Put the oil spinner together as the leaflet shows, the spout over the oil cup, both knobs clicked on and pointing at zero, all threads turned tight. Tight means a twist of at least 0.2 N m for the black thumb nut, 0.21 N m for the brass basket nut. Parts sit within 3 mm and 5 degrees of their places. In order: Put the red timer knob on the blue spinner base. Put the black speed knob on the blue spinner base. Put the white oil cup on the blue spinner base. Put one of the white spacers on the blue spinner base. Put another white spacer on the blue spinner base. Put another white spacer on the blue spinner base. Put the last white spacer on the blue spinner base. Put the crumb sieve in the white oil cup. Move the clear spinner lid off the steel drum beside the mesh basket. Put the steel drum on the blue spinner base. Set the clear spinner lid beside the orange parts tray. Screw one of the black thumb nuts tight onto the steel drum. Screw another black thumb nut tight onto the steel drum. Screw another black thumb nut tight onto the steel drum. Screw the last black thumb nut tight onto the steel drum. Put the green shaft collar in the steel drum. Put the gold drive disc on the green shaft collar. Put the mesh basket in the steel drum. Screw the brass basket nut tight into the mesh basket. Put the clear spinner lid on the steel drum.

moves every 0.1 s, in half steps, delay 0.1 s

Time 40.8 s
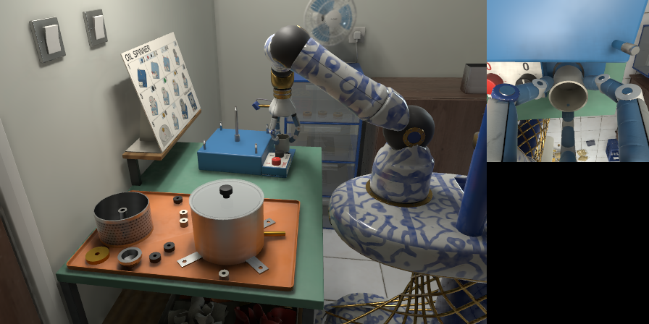C526 R527633560500600500571500570044t500471646i527516646m474515646e522542484

R502528501
R500516500
hold
hold
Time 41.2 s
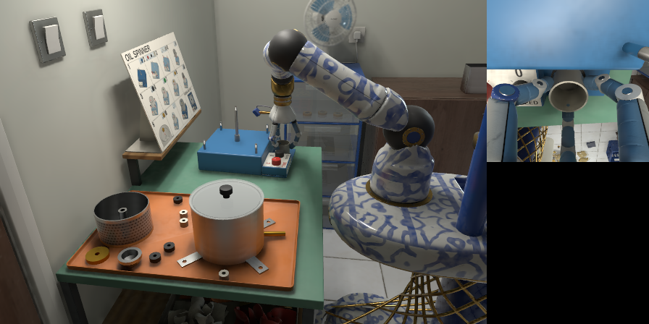C526 R527636560500600500571499570046t500470646i528516646m473516646e521543485

Rt500505499i493496498m507496498
Rt500499500i500499500m500499500
Ri501500500m499500500
Rt500499500i501501500m499501500
Rt500498500i502501500m499501500
Rt500497500i502501500m498501500
Rt500495500i504502500m496502500
Rt500496500i502501500
Rt500497500
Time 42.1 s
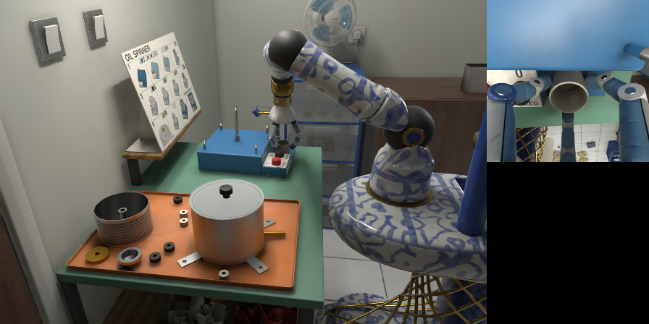C526 R527637560500600500571499570054t500465646i531518646m470518646e521543485

hold
hold
Ri501500500
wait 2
R501476496499500502500e503492490
R500452487
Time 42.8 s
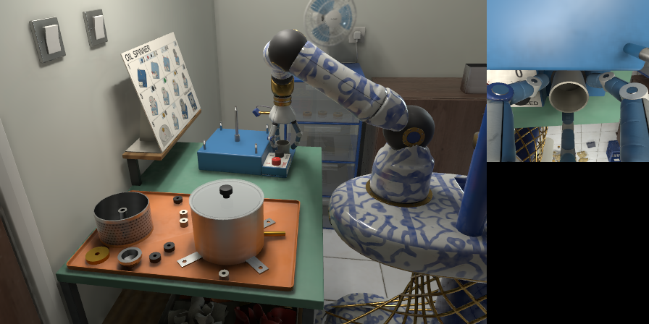C526 R527635560500600500571500570058t500463646i532518646m468519646e522543484

R497430461499496502500
R493422435499490504500t500502500i498499500m502499500
R490424411498486506500t500508500i493496500m507496500e539438409
R489436394498486506500t500512500i490495500m510494500e544444399
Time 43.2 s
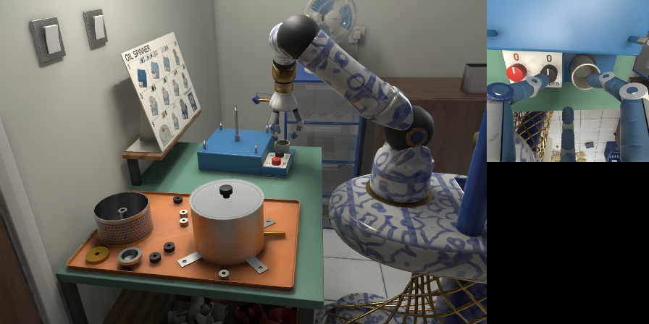C526 R525620547496600500567502574053t500466646i530517646m470517647e528531470

R486452385498484506500t500511500i490495500m510494500e554450393
R483462379498482506500t500503499i495498499m505497499e563458394
R480470376498482508500t500501500i499499500m501499500e564468394
R477476373498482508500t500501500i499499500m502499500e566480395
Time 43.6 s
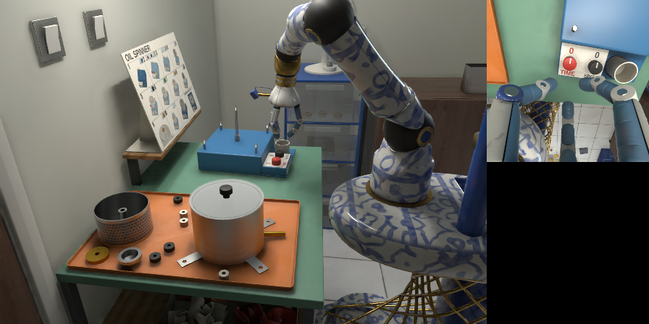C526 R521611522491600500557506582034t500475646i522513646m479512646e541522447

R474480375500482508500t500506499i494496498m507496498e566492397
R472484376500482508500t500500501i499500500m501500500e565504399
R470488375500482508500t500504499i495497498m505497498
R468490375500482508500t500498501i502501501m497501501
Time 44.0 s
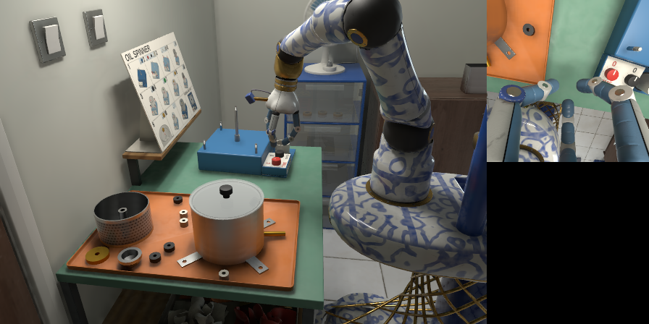C526 R515607496485599499546508589027t500477646i519511645m482511645e555523425

R466492374500482508500t500499500
R463494375500482508500
R461494377500482508500
R458494378500482508500
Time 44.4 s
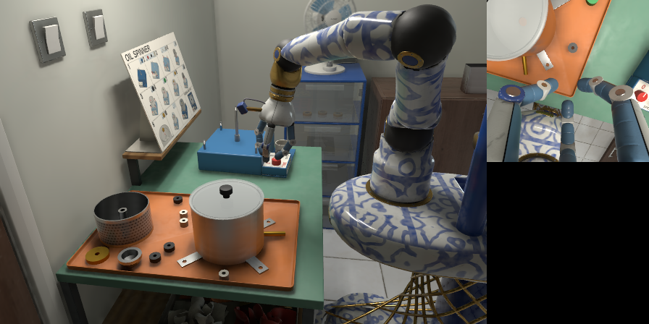C526 R507606470479598498533509594030t500476646i520512646m480511646e569529408

R454494379501482511500
R452494378501482511500e547536458
R450494379501480511500e539536464
R449496381501480511500
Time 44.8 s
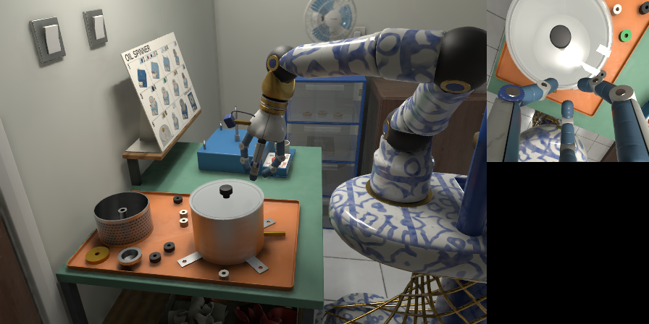C526 R497604445473596497520509598031t500476646i520512646m480511646e579536399

R447496383501482509500
R447498383503484509500
R447514389503484511500e503534476
R451532403501484511500e493540475
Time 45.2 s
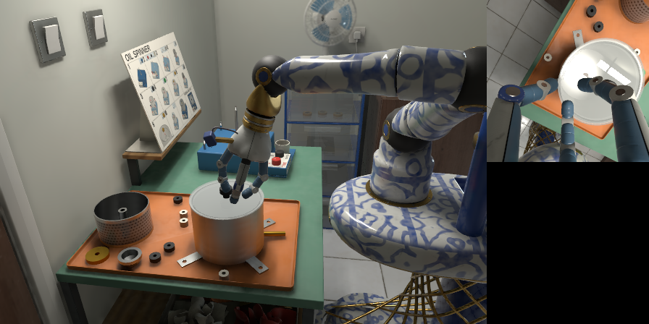C526 R486605422468595496508506599031t500476646i520512646m480511646e582543394

R463558432500488506500
R477580459499494504500
R489600482
R497608495499498502500e487544481
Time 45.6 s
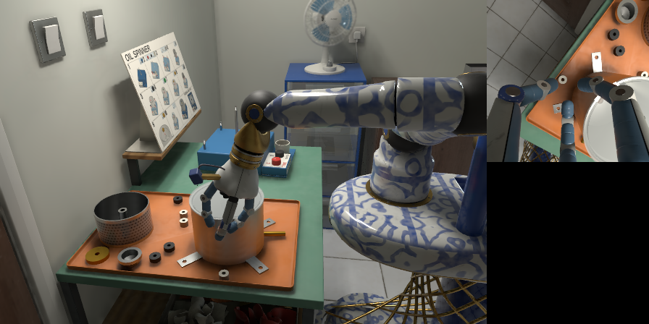C526 R480620412465594495502506600031t500476646i521512646m480511646e578551390

R500594500e486542483
R502568501e491530489
R501536503
hold
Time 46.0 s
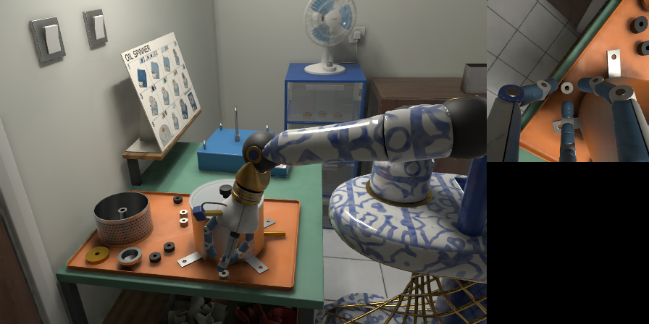C526 R480635412465593495502506600031t500476646i521512646m480511646e576557387

R500502500
hold
R500502500
R501510503
R503520505
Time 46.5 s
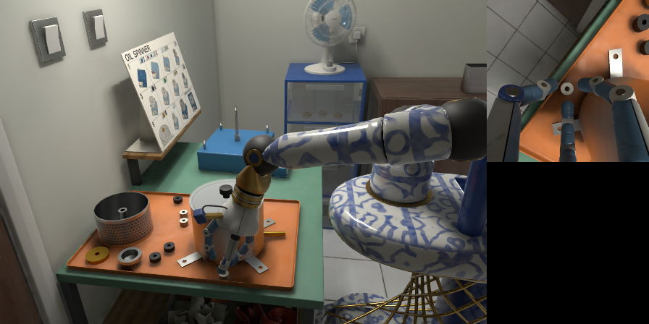C526 R480636412465593495502506600031t500476646i521512646m480511646e576558387

R503528505
R501532504
R501530503
R499524504
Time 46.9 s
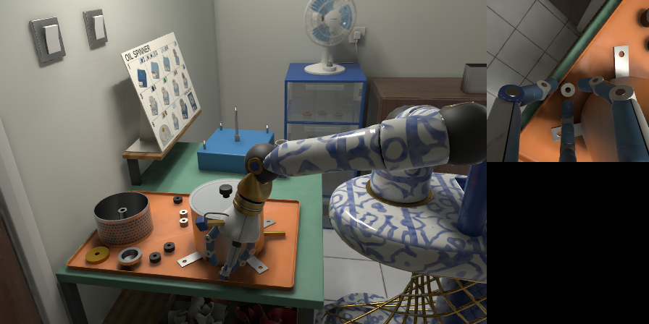C526 R480642412465594496502505600031t500476646i521512646m480511646e575560387

R499512504
hold
hold
Rt500502500i498499500m502499500
Rt500504500i496498500m504498500
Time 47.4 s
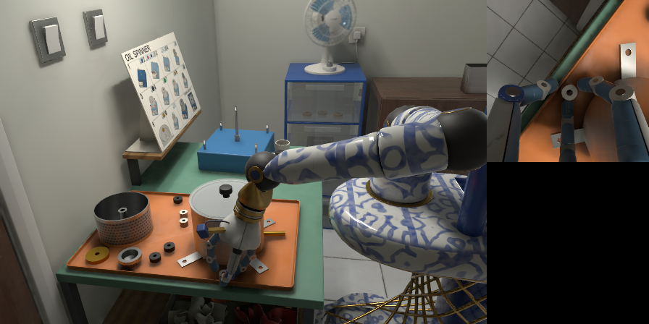C526 R480644412465593496502505600030t500477646i520512646m480511646e575561386

Rt500504500
Rt500504500i496498500m503499500
Rt500503499i496498499m504498499
Rt500501500i499499500m501500500
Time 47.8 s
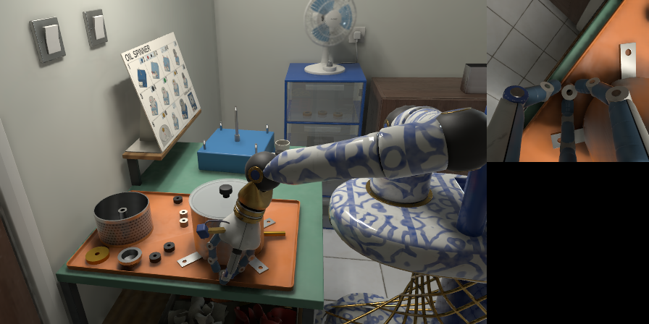C526 R480644412465593496502505600021t500482646i516509646m484509646e575561386

Rt500502499i498499499m503499499
Rt500505498i494497497m506497497e490468513
Rt500508497i490494495m510494495e480434531
Rt500504498i494497497m506497497e474416544
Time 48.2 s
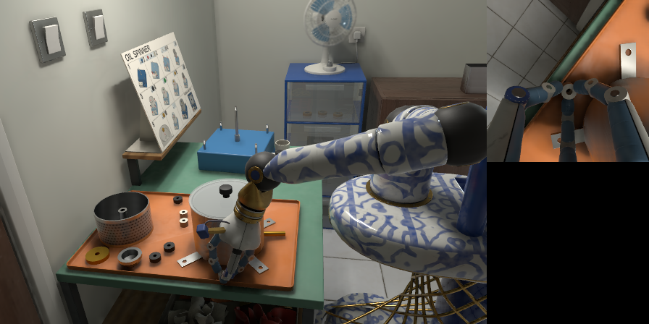C526 R480644412465593496502505600015t500485645i514507645m486508645e574555389

Rt500501500i496499499m504498499e470418549
Rt500503499m505497498e469426553
Rt500504499i495499499e468432555
R499500502t500505498i494499498m507496497e472448548
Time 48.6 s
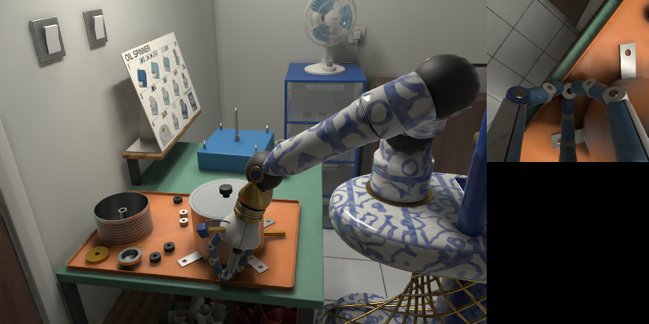C526 R480644412464593496502505600013t500485645i513506644m487508645e568540399

Rt500504499i495499499m505496498e480466531
Rt500502499i497500499m503497498
R499500502498500499500t500501500i498501500m502498499
R506500502t500499500i500502501m501499500
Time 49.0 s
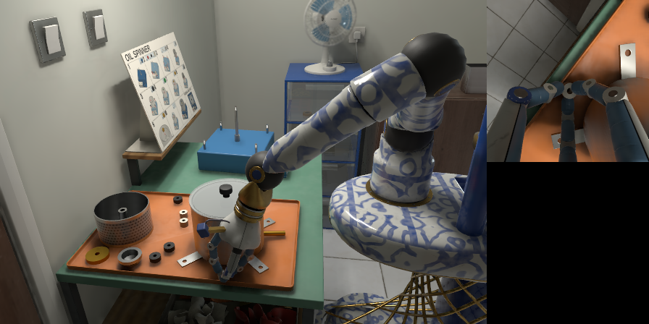C526 R480644412464593496502505600013t500485645i513507645m487507645e566536402

R518500502m500499500
R529500501
R538502499i499501500m500501500
R540502500t500498501i500502500m498502501
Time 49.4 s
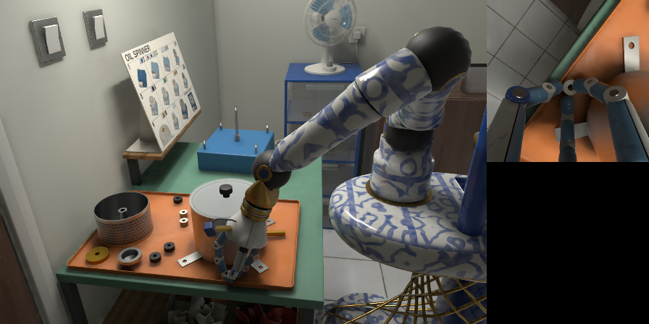C526 R485644412464593495502506600017t500483646i517508647m487507645e570533404

R542502500
R542502500i498502500
R542502500
R542500500i498501500
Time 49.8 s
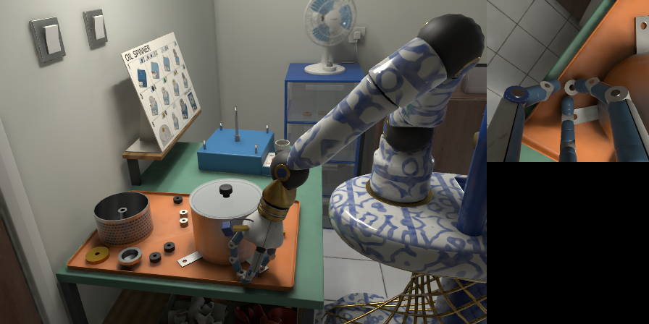C526 R494644412464593495502506600022t500479648i516509646m485508646e575529406

R540500500t500504498
R541502502t500505498e527488508
R541502502t500507497i497500500e527488508
R541502502t500509497e524488510
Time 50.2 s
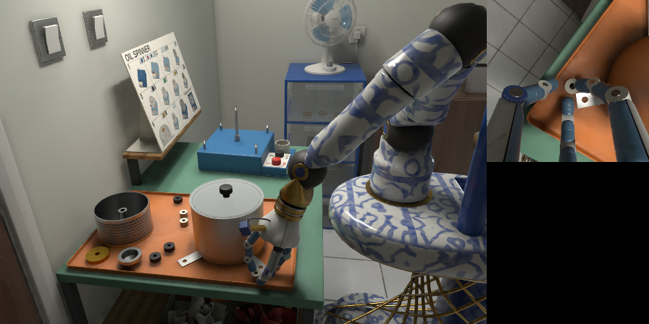C526 R502644411464593495502506600024t500476648i516510647m485508646e580526408

R537502503t500511496i497500500e520488510
R528502505t500512496e515492507
Rt500514495e508496502
R508502507t500509495i500503498m495503500
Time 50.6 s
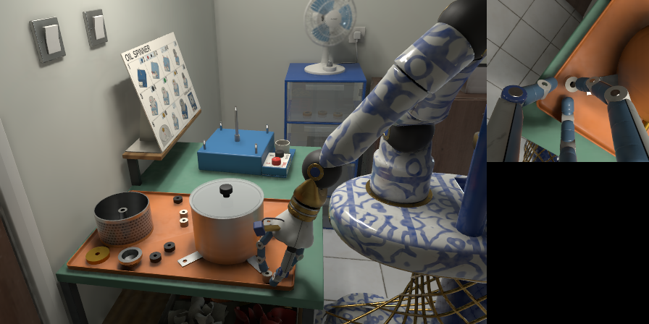C526 R507644411464593495502506600026t500475649i520509648m485508646e583524410

hold
Rt500509494i499504498
hold
Rt500511494i498502499m499501500
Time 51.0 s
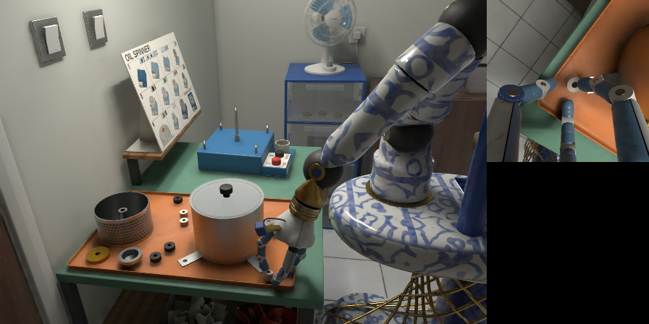C526 R507644411464593495502506600032t500474647i521512646m480511646e583524410

hold
R503498505t500512495
R503492505
R500482506t500512495i498500500
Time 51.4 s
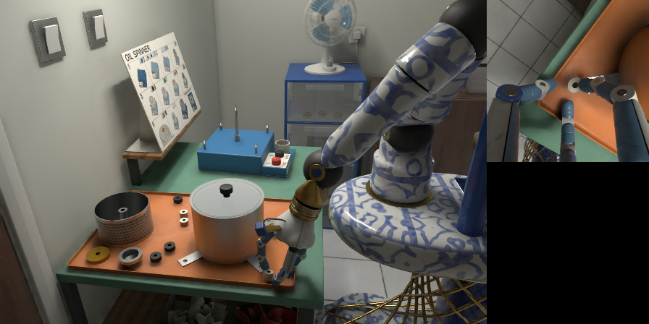C526 R508643411464593495502506600029t500480644i520514646m480512646e584524410

R499468502t500503499i499499500
R500472500t500494504i501498501
R500484500t500492504
Rt500494503
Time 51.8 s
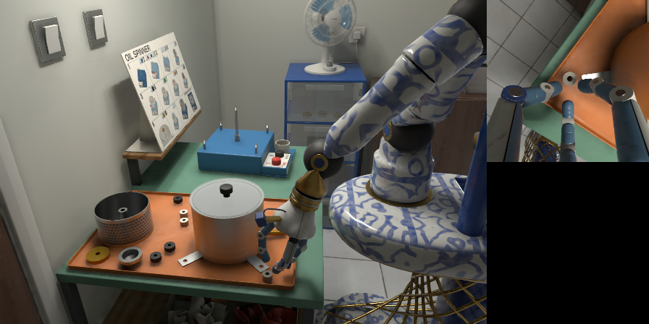C526 R508638412465593495502506600028t500480645i520512646m480512646e587522412

hold
hold
R500490500500498500500
R500480500503492499500
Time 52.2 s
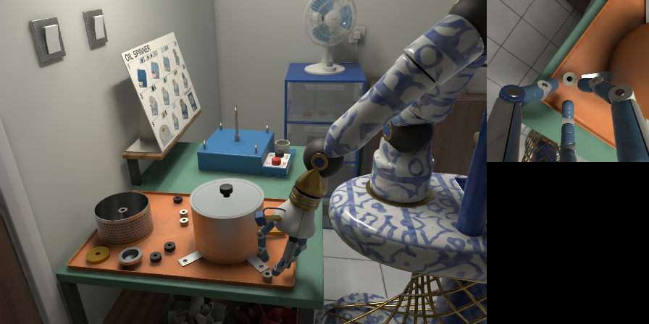C526 R508638412465593495501506600030t500477647i520512647m480512646e588522412

R497482501508480494500
R496490499512466487500
R494494498519450481500
R494494500520438477500
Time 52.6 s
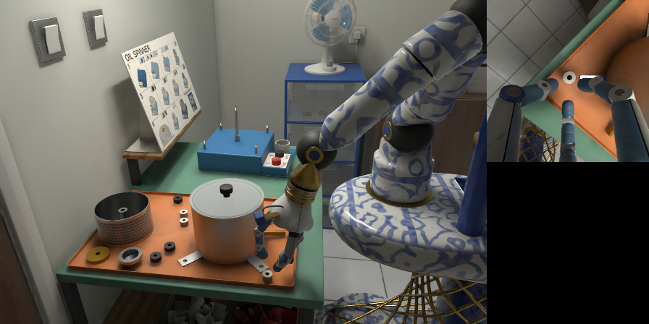C526 R507635411474596496478498597030t500477647i520512647m480512646e586522412

R494494500518432474500e455506496
R494496500515432473500
R494498500510440476500
R494500500506452481500
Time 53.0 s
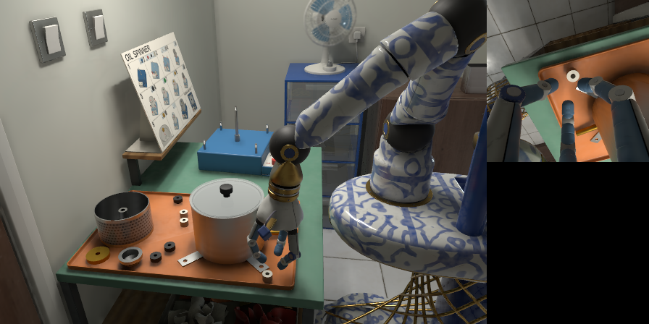C526 R507634411493600499434496575030t500477647i520512647m480512646e576523412

R497508501504468487500
R500516500502484492500
R500512500499494497500
hold
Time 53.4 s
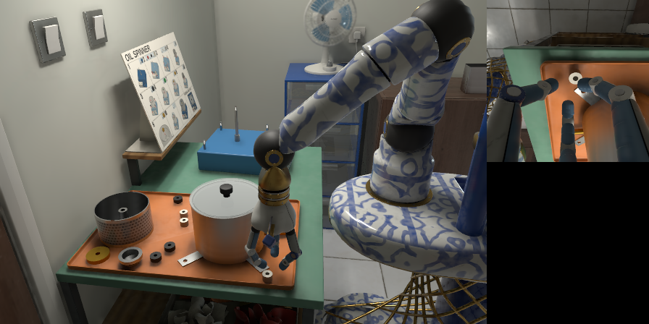C526 R506637411500600500423500564030t500477647i520512647m480512646e572525412

R500498500500500500500
hold
R500500500
R499498502
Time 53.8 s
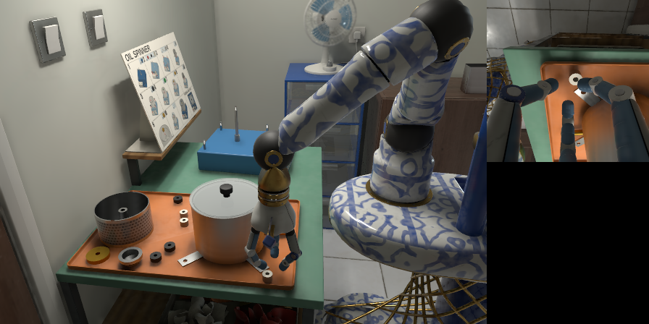C526 R506636411500600500423500564030t500477647i520512647m480512646e572525412

R494488500
R487482500
R485496500
R485516500
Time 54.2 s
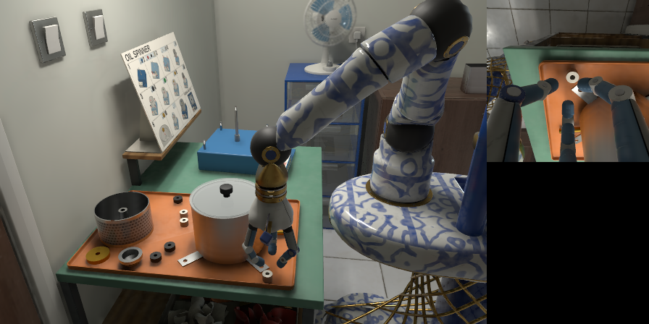C526 R504634412500600500423500564030t500477647i520512647m480512646e571525412

R490516499
hold
hold
hold
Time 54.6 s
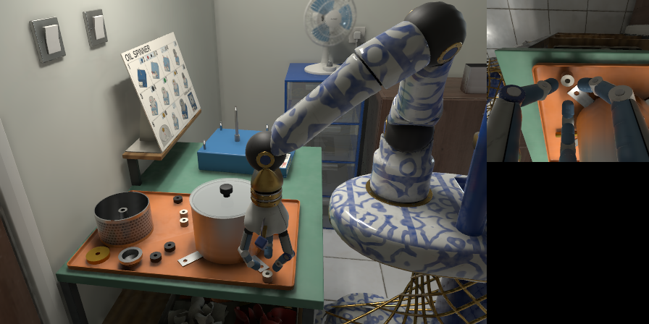C526 R503637411500600500423500564030t500477647i520512647m480512646e569526411

R500510500500506500500
R502522501500514500500
R502532501500516500500e493520481
R502536501500512500500t500503500i498498500m502499500e489522482
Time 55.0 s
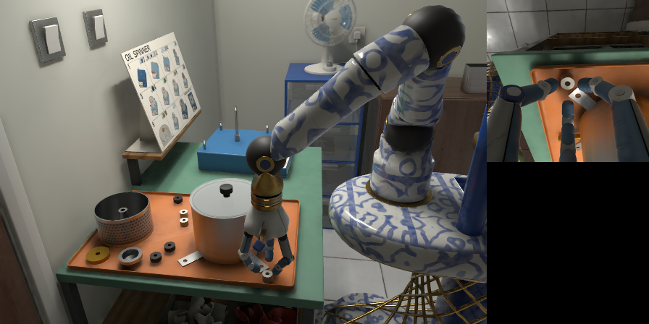C526 R503641411500600500428500570030t500477647i520512647m480512646e568529409

R500530500t500505500i496497500m504498500e489516488
R499520502t500505500i496497500e492510493
R500510500t500505500i495498500m504498500
Rt500505500i495498500m504498500
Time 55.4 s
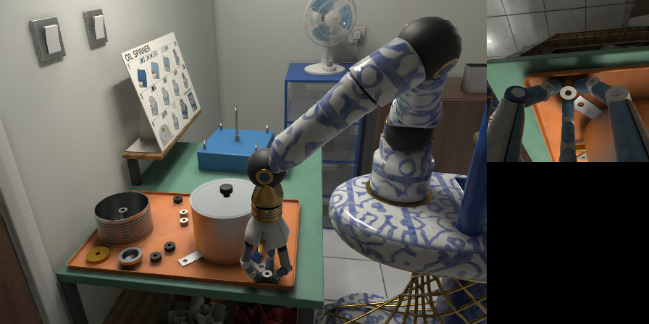C526 R503645412500600500430500571021t500482647i516509647m484510646e566531407

R500500500t500505500i495498500m504497500
Rt500502499i497498499m502499499
Rt500505497i492495495m507496496
Rt500509495i487492492m512493493
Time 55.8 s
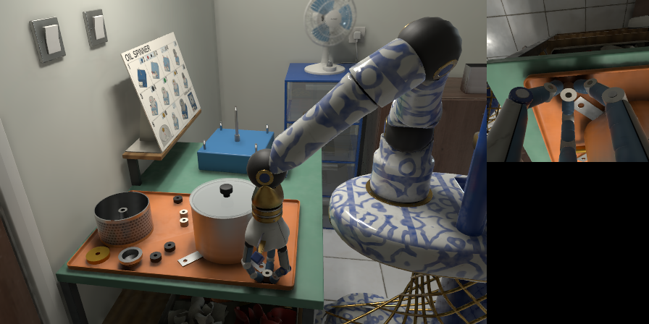C526 R503645411500600500430500571017t500484647i515508647m485509647e566531407

R500496500t500511495i486492492m513492493
R500480500
R499460502t500510495
R500434506m512494493
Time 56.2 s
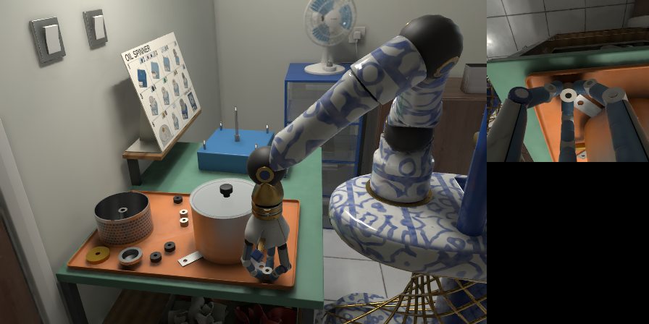C526 R503641412500600500430500571015t500485646i514508646m486508646e568529408

R498410512
R499394525e537456543
R500390540e535456549
R500400561e526456556
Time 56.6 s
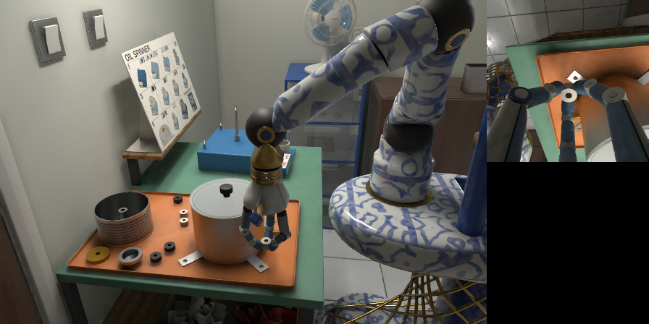C526 R503621417499600500430500571015t500485646i514508646m486508645e575519418

R498414581e517458560
R497438602e506466561
R498462615e499472558
R498482621e488480551
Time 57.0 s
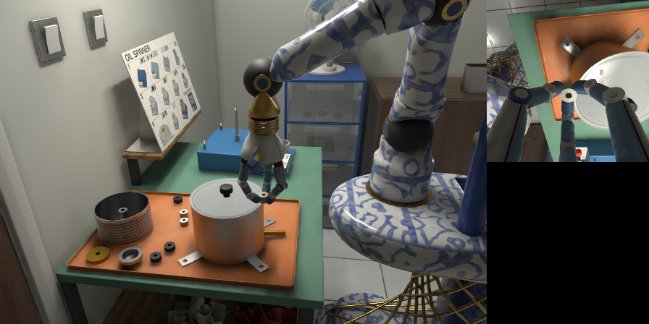C526 R503607436500600499430500571015t500485646i514508646m486508645e578511431

R497496623e482484545
R497502623e475490538
R499504625e472494535
R499504625i487491492m512495494e466498534
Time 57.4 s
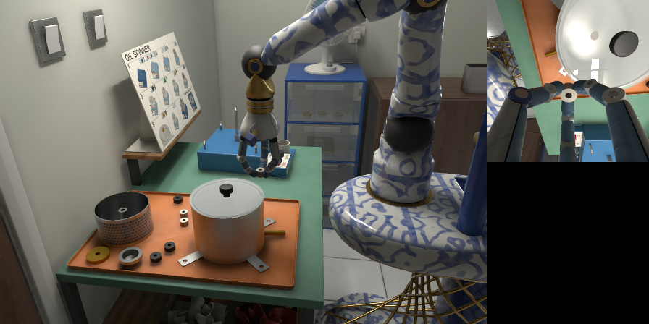C526 R503607462500600499430501571015t500485646i514508646m486508645e573509441

R499504625e461502530
R497504625e454506526
R497506625e446510525
R499506625e441514528
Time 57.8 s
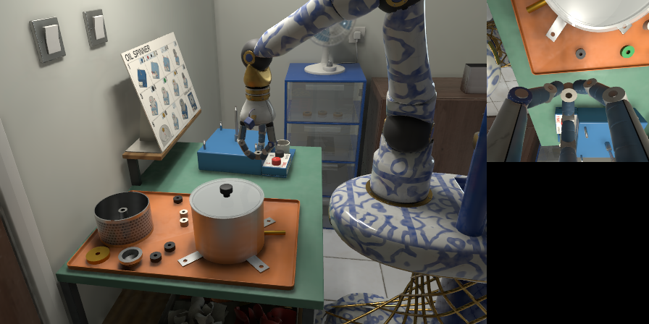C526 R503608488500600499430501571015t500485646i514508646m486509645e563510447

R499506625
R499508623
R497508623
R498510619
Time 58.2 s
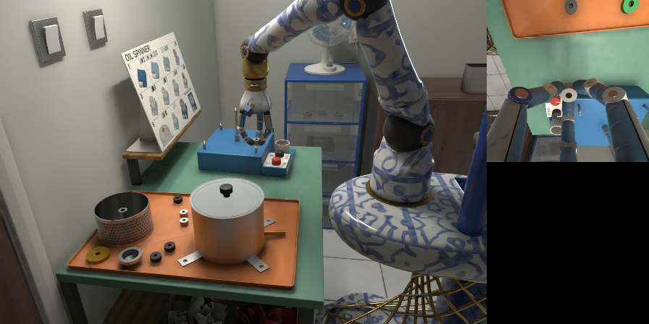C526 R503609514500600499430501571015t500485646i515508646m486509645e550514456

R500512609
R498512585e453530544
R500512559
R499508531
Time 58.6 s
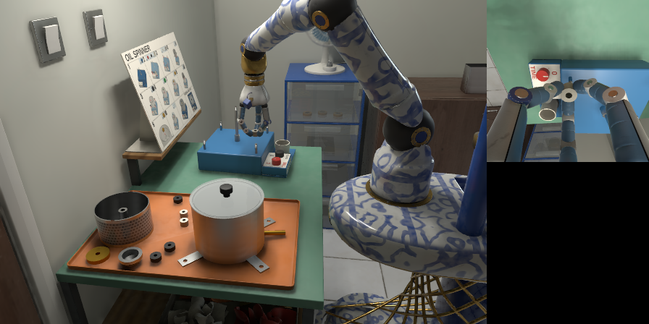C526 R503612532500600499430501571015t500485646i515508646m486509645e540520466

hold
hold
hold
hold
